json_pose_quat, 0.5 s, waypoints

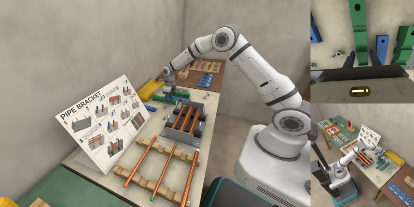R 680 -58 23, 0 0 -100, 28 -96 0, 45. Base. Camera 185 661 558, 55 -63 -54, -77 -64 -4
{"arm": {"position": [0.680, -0.058, 0.023], "rotation": [0.002, 0.990, 0.142, 0.002], "gripper": 0.045}, "base": [0.000, 0.000, 0.000]}

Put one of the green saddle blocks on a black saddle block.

{"arm": {"position": [0.681, -0.057, 0.024], "gripper": 0.000}}
